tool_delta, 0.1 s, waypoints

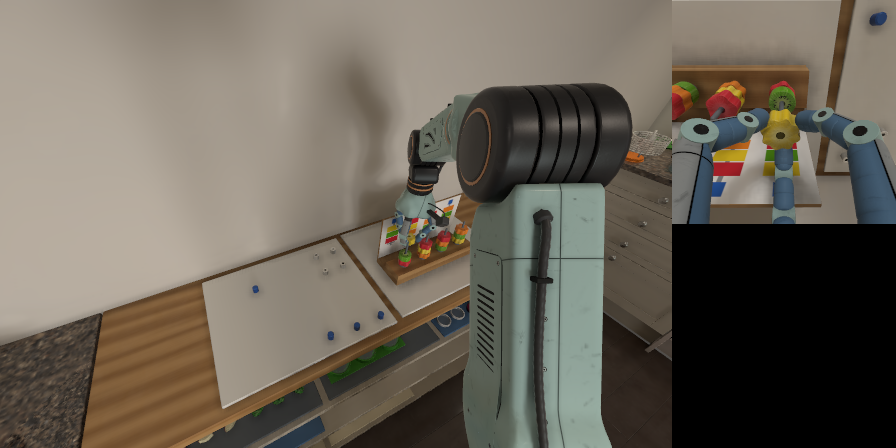R 194 502 556, 0 100 -1, -100 0 6, 28, tips 0 -23 146, 17 10 145, -21 12 146. Base. Head -27 39. Camera 662, 0 63 77, 100 0 0

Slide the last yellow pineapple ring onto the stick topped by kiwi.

R500500505499500500485t500506498i498500499m507491496 B500500500
